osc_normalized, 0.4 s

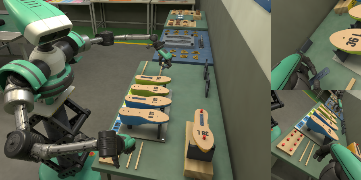R 525 -353 176, 2 1 -100, 4 100 1, 58, tips 15 10 124, 24 83 125, 6 83 125, -10 40 66, -21 39 60. L 598 463 130, -1 0 -100, -92 39 1, 4, tips 17 -33 107, 19 -59 108, 7 -45 63, -10 -42 56, -22 -41 51. Base. Camera 706 -804 802, -21 80 -56, 97 23 -3

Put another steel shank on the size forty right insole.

[0.000, 0.000, 0.000, 0.000, 0.000, 0.000, -0.21, 0.000, 0.000, 0.000, 0.000, 0.000, 0.000, 0.000, 0.000, 0.000, 0.000, 0.000, 0.000, 0.000, 0.000, 0.000, -0.094, -0.494, 0.109, -0.008, 0.002, -0.299, 1.00, 0.000, 0.000, 0.000, 0.000, 0.000, 0.000, 0.000, 0.000, 0.000, 0.000, 0.000, 0.000, 0.000, 0.000, 0.000, 0.000, 0.000, 0.000]
